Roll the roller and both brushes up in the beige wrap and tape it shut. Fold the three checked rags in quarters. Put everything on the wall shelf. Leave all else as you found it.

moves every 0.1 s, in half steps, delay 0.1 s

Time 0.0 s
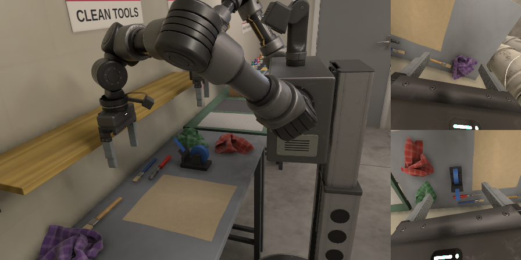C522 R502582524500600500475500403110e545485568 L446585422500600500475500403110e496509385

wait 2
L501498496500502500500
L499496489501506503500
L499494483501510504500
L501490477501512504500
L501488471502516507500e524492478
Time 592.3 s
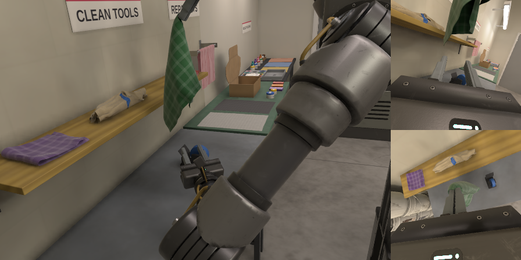C522 R490504471441579518547515587002e568436506 L489594446473472592596500528039e496580332

hold
hold
hold
hold
hold
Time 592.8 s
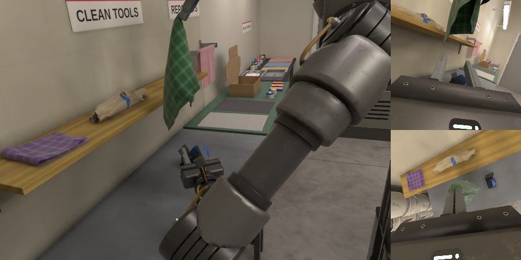C522 R490504471441579518547515587002e568436506 L489594446473472592596500528039e496580332

hold
hold
hold
hold
hold
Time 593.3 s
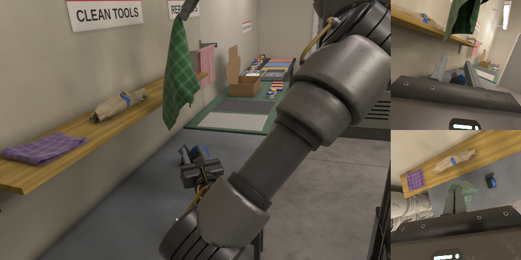C522 R490504471441579518547515587002e568436506 L489594446473472592596500528039e496580332

hold
hold
hold
hold
hold
hold
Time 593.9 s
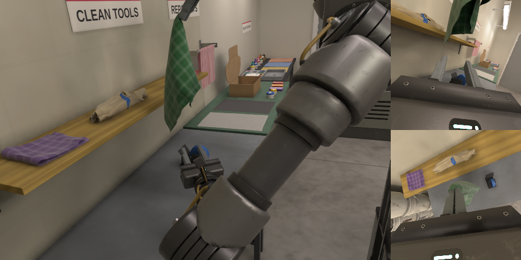C522 R490504471441579518547515587002e568436506 L489594446473472592596500528039e496580332

hold
hold
hold
hold
hold
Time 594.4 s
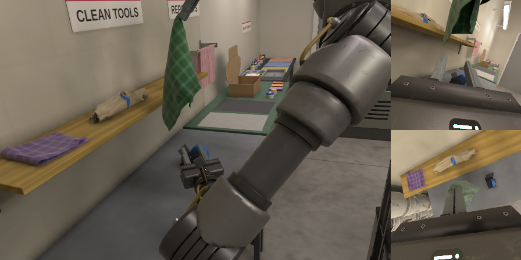C522 R490504471441579518547515587002e568436506 L489594446473472592596500528039e496580332

hold
hold
hold
hold
hold
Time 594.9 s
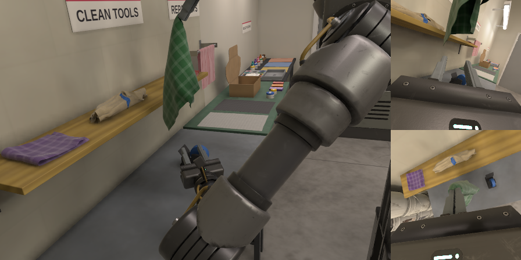C522 R490504471441579518547515587002e568436506 L489594446473472592596500528039e496580332

hold
hold
hold
hold
hold
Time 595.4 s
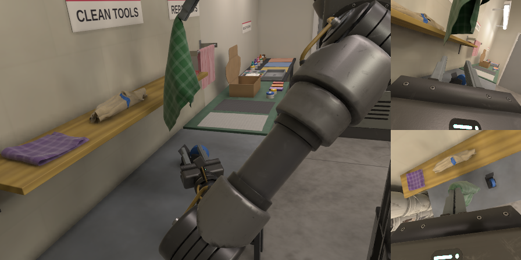C522 R490504471441579518547515587002e568436506 L489594446473472592596500528039e496580332

hold
hold
hold
L496500505502496501500
L490498511506492502500
L482496522510488503500
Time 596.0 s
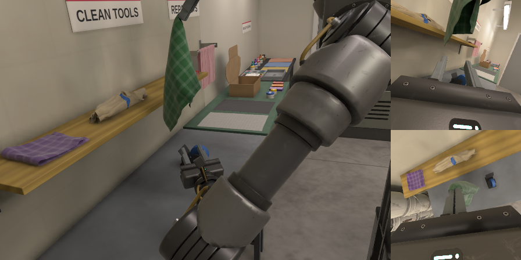C522 R490504471441579518547515587002e568436506 L489595447471471591595500530039e497582333

L476494530511482506497
L473494531513480506500
L473494531513480504500e521532559
L473496531513480504500
L474494529513480506500
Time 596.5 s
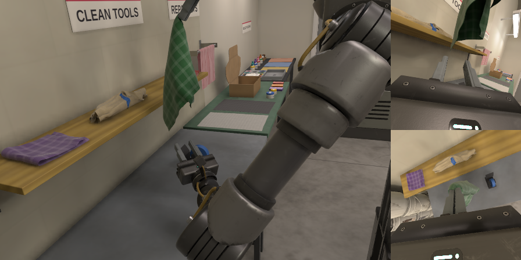C522 R490504471441579518547515587002e568436506 L482593454459460582589500545036e503590348

L480494523509484505500
L489498515506488502500e523520526
L494500506504494501497e517514512
L497500501500498500497
hold
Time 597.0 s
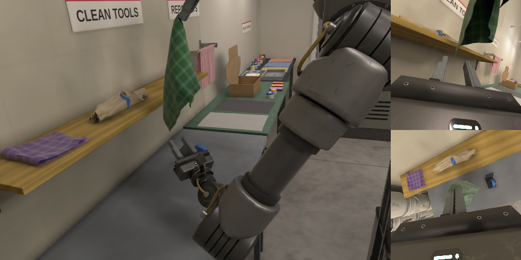C522 R490504471441579518547515587002e568436505 L478592459452453574584500554033e508594355

R500500500
hold
hold
hold
hold
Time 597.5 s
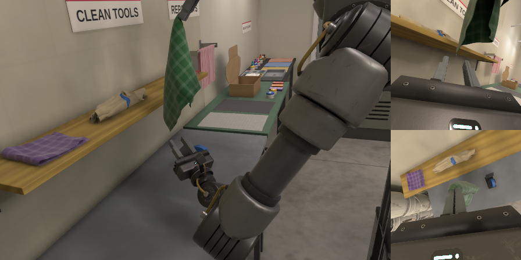C522 R490504471441579518547515587002e568436506 L478592459452454574584500554033e507594354

hold
hold
hold
hold
hold
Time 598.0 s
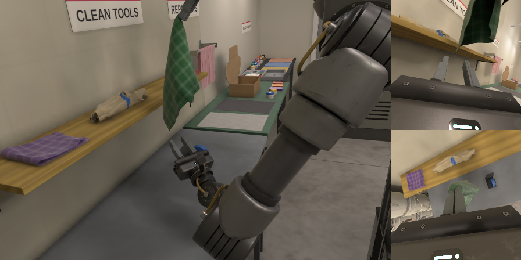C522 R490504471441579518547515587002e568436506 L478592459452453574584500554033e507594354

L499496504
L495492509500500500497
L488488517
L484484524
L483482526
L483482526500500500495
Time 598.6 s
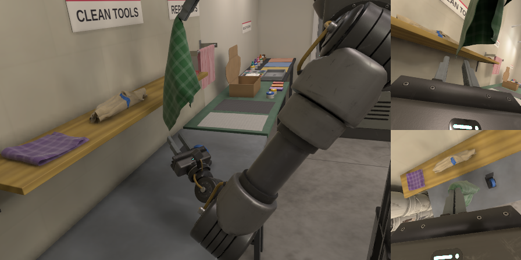C522 R490504471441579518547515587002e568436506 L475589463452453574584500554030e505593358

L483482526
L486482525
L487484519
L492490512
hold
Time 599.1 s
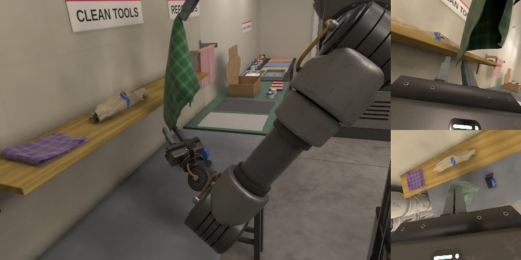C522 R490504471441579518547515587002e568436506 L471585469452453574584500554025e503591363

hold
hold
hold
L500500500
hold
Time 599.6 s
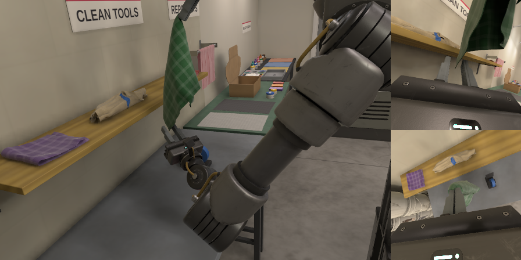C522 R490504471441579518547515587002e568436506 L471585469452453574584500554025e503591363

hold
hold
L500500500500500500490
hold
hold
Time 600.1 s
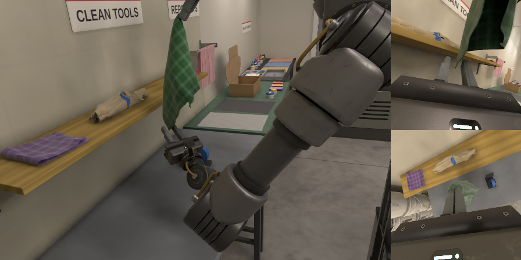C522 R490504471441579518547515587002e568436506 L470585469452453574584500554015e503591363

hold
L502498501500500500494
hold
L500500500
L500500500500500500492
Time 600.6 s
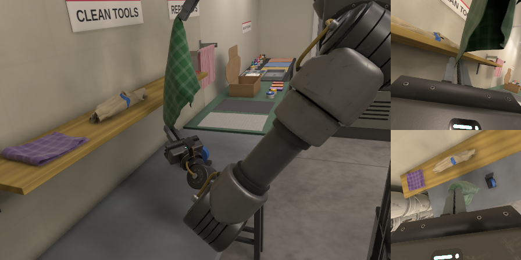C522 R490504471441579518547515587002e568436506 L471585470452453574584500554008e503591363

L500500500
hold
hold
hold
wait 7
R501508509 L501498496497502497500
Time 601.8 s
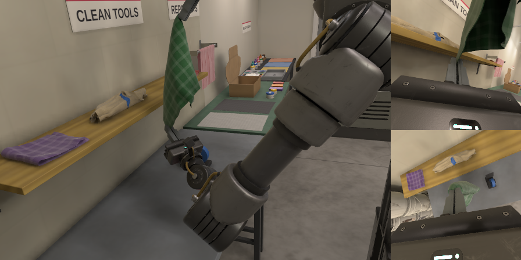C522 R490504471441579518547515587002e568436506 L470585470452453574584500554002e503591363

R505516518501496498500 L501496490491504495500
R508528534501490496500 L501494484484508493500
R508538547502488494500 L502494480478510489500
R510544552502488492500 L504494476477510486500
R510544552502486492500 L504492476475512488500
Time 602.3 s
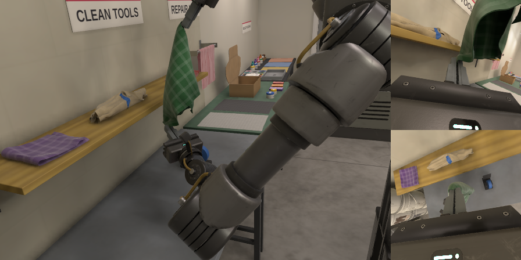C522 R491512481443581515541512591002e568441517 L471583465453470583587500549002e495584350

R510546545500486494500e509528558 L503490478475512488500
R511548544500486494500 L503488478475512488500
R512550540500486494500 L501488479472512489500e456428454
R512552540499486496500 L499486479471514491500
R511554537499484496500 L498486480472514489500
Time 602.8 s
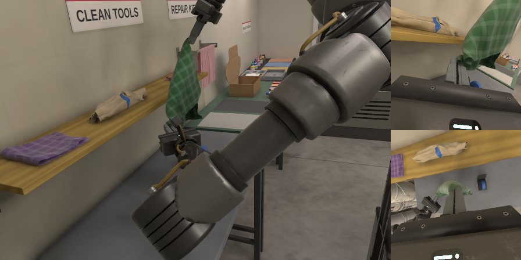C522 R494525492446584508529510595002e570450532 L471580459461497592592501539002e484567336

R511556537499484496500 L498486480472512489500
R512556535499484497500 L500484481470512490500
R513556532499484497500 L500484481470512490500
R512558527499484497500e509544543 L498482480469510492500
R509560524498484499500e510546541 L498482480466508493500
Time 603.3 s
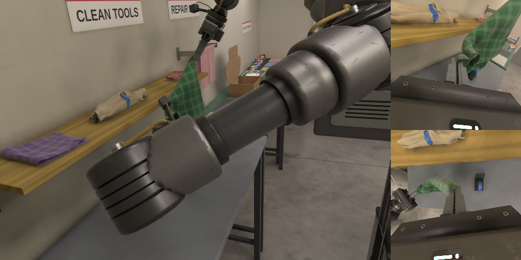C522 R497541502449586499514510599002e571463546 L471576453471525592596502529002e476544328

R507562517497484501500 L496482480465506497500
R505562510497484503500 L496480480465504499500
R503560505496484505500 L497480482464504501500
R504560501496484505500 L497480482464502501500
R503558499498486508500 L497480484463500503500e486392548
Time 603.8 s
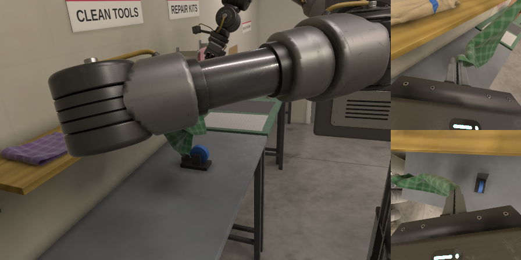C522 R498558504447584489499512599002e572478556 L470571448475553581597509525002e471518332

R503560497498486508500 L497478482463500503500e493390553
R502560492497484510500 L497478482463500503500e500394557
R502558488496484511500 L497480484463498503500
R499556483496484513500e507564523 L498480487465496505500
R499556477495482515500e510570522 L500482487465494505500
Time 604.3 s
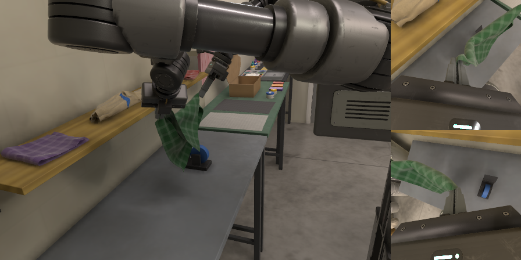C522 R498574501442579479484514598002e573495563 L469565443471575559596520522002e471491346

R498556468494482519500e510580520 L500482487465492505500
R499554464493482521500 L499482489465490505500
R500554462493482523500 L499482491467490506500
R499550464493482523500 L501484492468492507500
R499538472494486517500 L501486492473494504500
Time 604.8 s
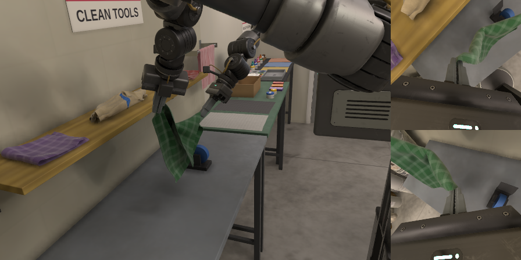C522 R498589492434566464465515593002e576518567 L468560440463587531592532522002e477473365

R498526480496492511500 L500490494482494503500
R497512489498496506500 L501496496491496501500
R500502494 L501500498497500501500
hold
hold
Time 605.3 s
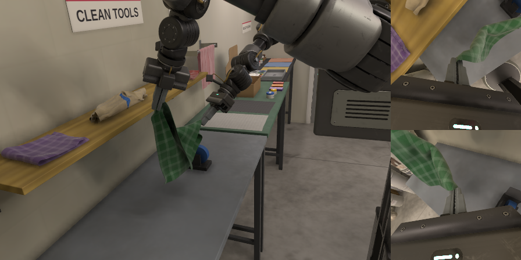C522 R498592490432562461461514591002e577524567 L468559439461589523591535522002e480470371

hold
hold
R502498501500498500538 L500500500497500501500
R501498503 L501498498496498501500
R501498503 L501496498494496500500
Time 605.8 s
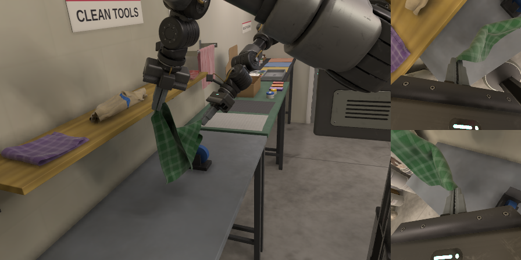C522 R498592490432562460460514591008e577524567 L468559439460589521591535522002e480470372

R501498503 L500496500493494502500
R501498503 L501496498491492501500
R501498503501500503504 L499496497489492501500
R504502499500498506500 L499496497489494501500
R509510497501494511500 L499496497491494501500
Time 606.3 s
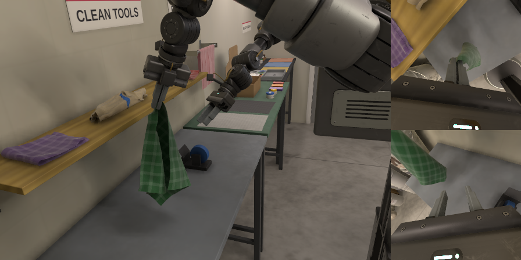C522 R498592490431560460459513590041e579525568 L468558438459590511589538524002e483467378

R516520495502490520500 L501496498491494501500e519484527
R523526493501486528504 L501496498489494501500
R525530487498486531500 L502494501491492501500
R523532480496490532500 L500496500491492501500e518488529
R516534471492496531500 L499496497491494503500
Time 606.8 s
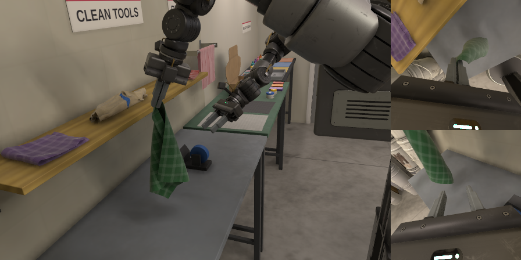C522 R504599487423543452448502585045e589541568 L468557438458591501587540527002e487464385

R512534464488500530500 L499496497489494501500e522486528
R511534459486502529500e503588465 L497496495489492501500e524486529
R511532459485504527500 L499496497491494501500e523486526
R509526467487504521500 L501496498493496502500
R505516478491502514500 L500498500496496501500
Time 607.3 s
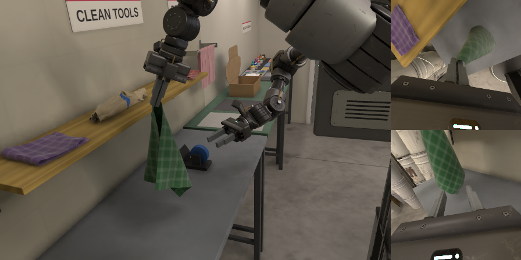C522 R507608478415517450449500586045e591563559 L468556437457590491586543528002e492461392

hold
R501502496 L499500497
hold
hold
hold
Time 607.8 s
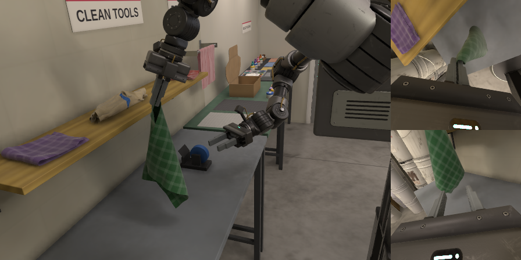C522 R507609477415514450449500586045e591565558 L467556437457590490585544528002e493461393

R500500500
hold
hold
hold
hold
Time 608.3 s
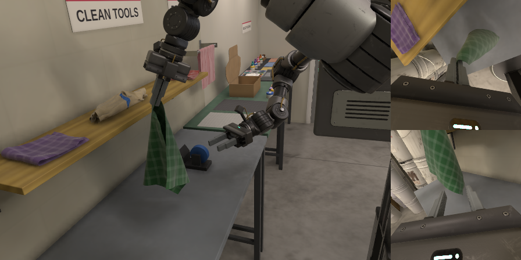C522 R507609477415514450449500586045e591565558 L467556437457590490585544528002e493461393

hold
hold
hold
hold
hold
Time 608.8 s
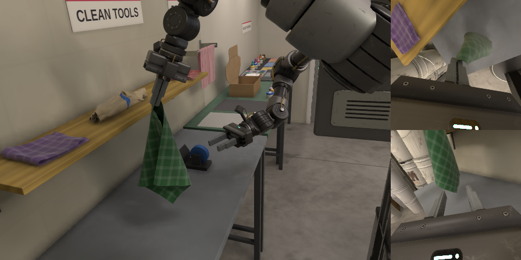C522 R507609477415514450449500586045e591565558 L467556437457590490585544528002e493461393

hold
hold
hold
hold
hold
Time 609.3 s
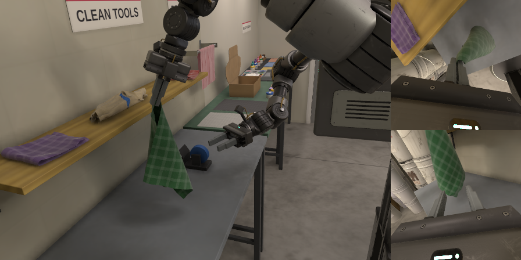C522 R507609477415514450449500586045e591565558 L467556437457590490585544528002e493461393

hold
hold
hold
hold
hold
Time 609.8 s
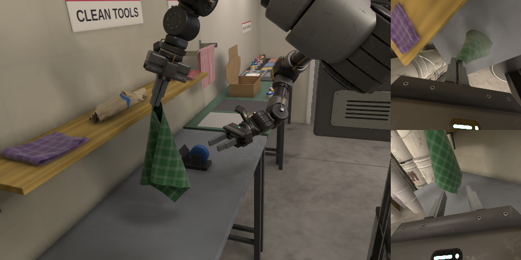C522 R507609477415514450449500586045e591565558 L467556437457590490585544528002e493461393

hold
hold
hold
hold
hold
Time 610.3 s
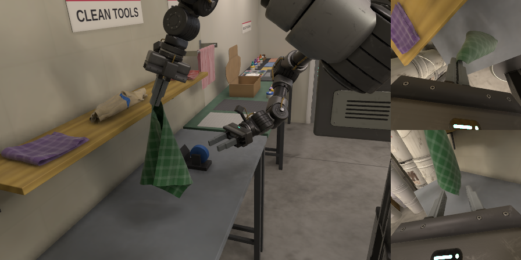C522 R507609477415514450449500586045e591565558 L467556437457590490585544528002e493461393

hold
hold
hold
hold
hold
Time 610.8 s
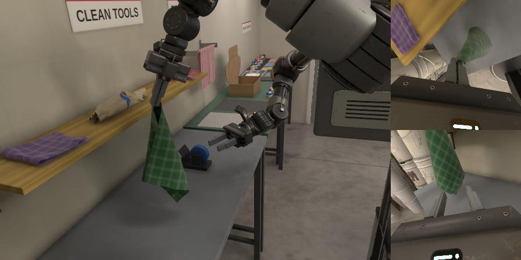C522 R507609477415514450449500586045e591565558 L467556437457590490585544528002e493461393

hold
hold
hold
hold
hold
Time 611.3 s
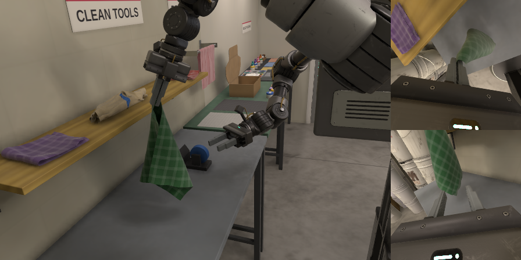C522 R507609477415514450449500586045e591565558 L467556437457590490585544528002e493461393

hold
hold
hold
hold
hold
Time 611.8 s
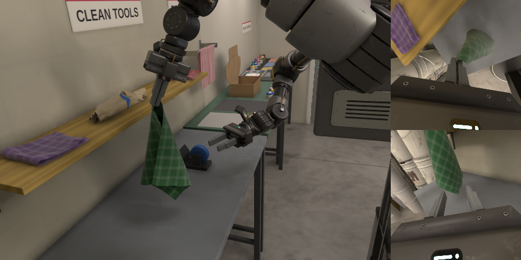C522 R507609477415514450449500586045e591565558 L467556437457590490585544528002e493461393

hold
hold
hold
hold
hold
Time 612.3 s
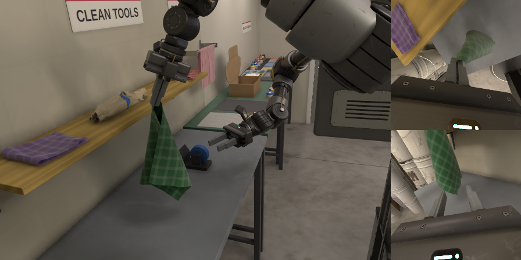C522 R507609477415514450449500586045e591565558 L467556437457590490585544528002e493461393

hold
hold
hold
hold
hold
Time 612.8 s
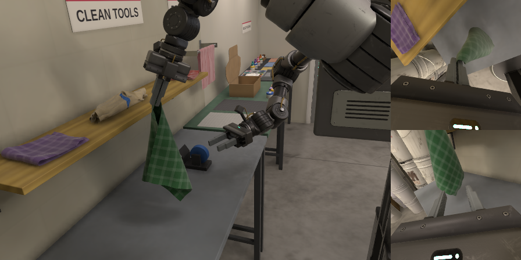C522 R507609477415514450449500586045e591565558 L467556437457590490585544528002e493461393

hold
hold
hold
hold
hold
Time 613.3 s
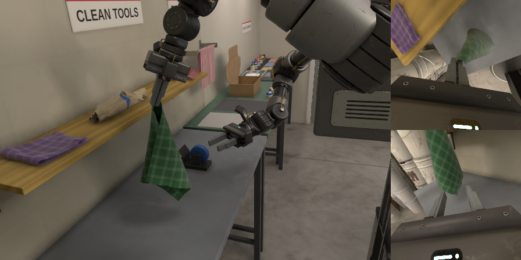C522 R507609477415514450449500586045e591565558 L467556437457590490585544528002e493461393

hold
hold
hold
hold
hold
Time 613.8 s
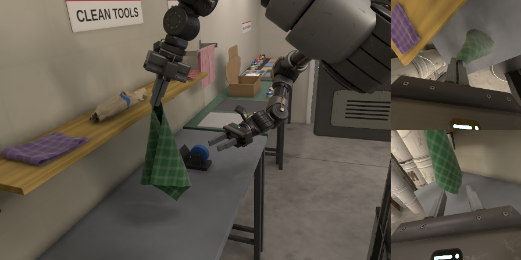C522 R507609477415514450449500586045e591565558 L467556437457590490585544528002e493461393

hold
hold
hold
hold
hold
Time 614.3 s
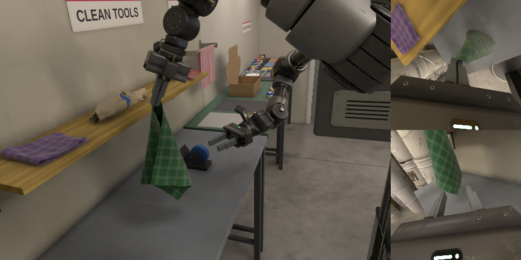C522 R507609477415514450449500586045e591565558 L467556437457590490585544528002e493461393

hold
hold
hold
hold
hold
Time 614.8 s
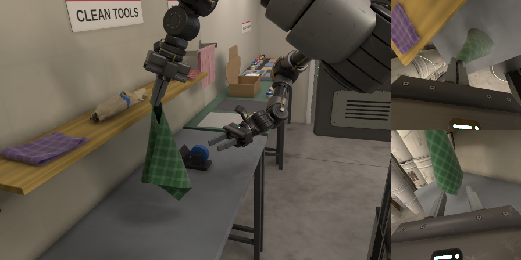C522 R507609477415514450449500586045e591565558 L467556437457590490585544528002e493461393

hold
hold
hold
R498500499 L502500501498504499500
R496498499499498502500 L503498499496510499500
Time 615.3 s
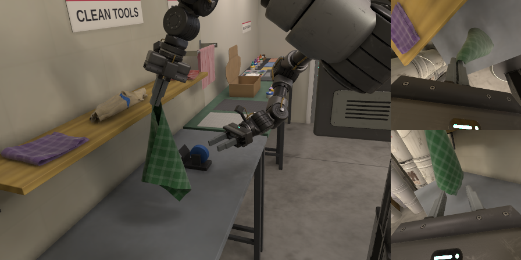C522 R507609477415514450449500586045e591565558 L468556437458590490586544527002e493461393

R494498498499494502500 L503498497494520498500
R494500498500492500500 L503496497494526498500
R494500498501492498500 L503496497492528498500
R492498498500492500500 L503496497492528498500
R492500498500490500500 L505498497492530498500
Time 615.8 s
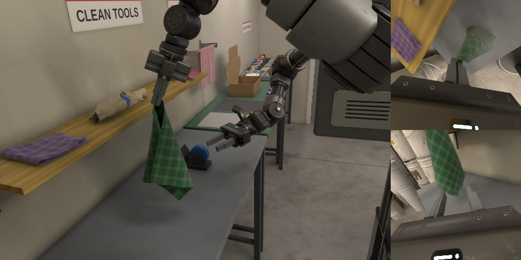C522 R505609476418514444444500583045e589563558 L468555437458590494590543504002e492460390

R492500498500490500500 L504498499492530498500
R492498498500492500500 L504496499492530498500
R492500498500492500500 L505496497493528496500
R492500498500492500500 L506496496493528496500e502490488
R492498498500490500500 L503498497492530498500
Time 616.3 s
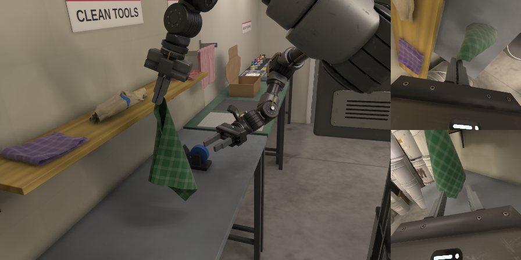C522 R503609476423514438437500578045e586561559 L470554436459591499589539476002e492458386

R492498498500492500500 L505498497492530498500
R494500500500492500500 L505498497492530498500
R494500500500492500500 L505496497492528499500
R492500498500490500497 L503496497492528499500
R493500496500490500500 L505496497492528498500
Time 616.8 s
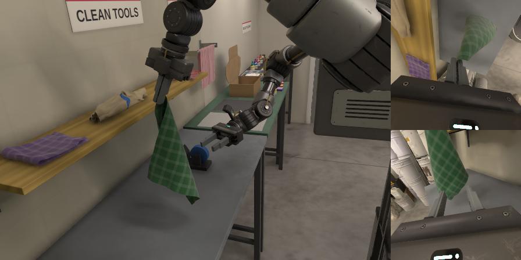C522 R501609475428513431431500572045e583558559 L471553436461592503579535450002e492456383

R492498498500492500500 L505498497494530498500
R492498498500492500500 L505498497494530500500
R492498498500492500500 L505496497494528500500
R492500498500492500500 L505496497492530499500
R493500496500492500500 L505498497492530499500
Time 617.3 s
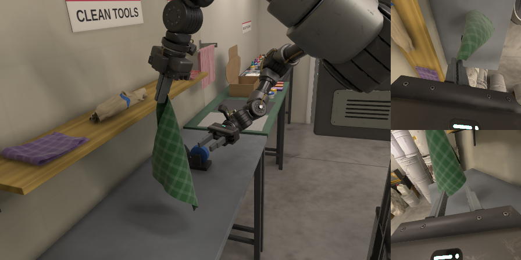C522 R499608474434513426425500567042e580557558 L472553435463593507562531428002e491456378

R493498496500492500500 L505498497494528500500e502494486
R492498498500492500500 L505498497494530500500
R495500496500492500500 L503496497494530500500
R495500496500492500500 L505496497494528500500
R493500496502492501500 L505498497494528500500
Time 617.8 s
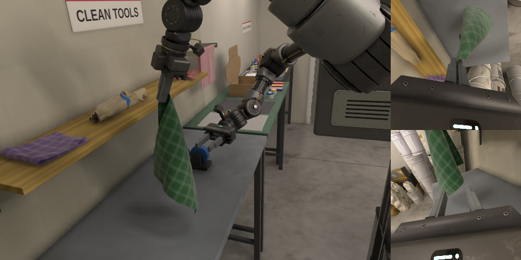C522 R497608474440513421421500561042e577556558 L473552434465593511540526412002e491455375

R491498495500492500500 L505498497493530502500
R493498496500492500500 L505498497493530502500
R493498496500492500500 L505498497493530502500
R493500496500492500500 L505498497493530502500
R493500496500492500500 L503498497495528503500e502496488
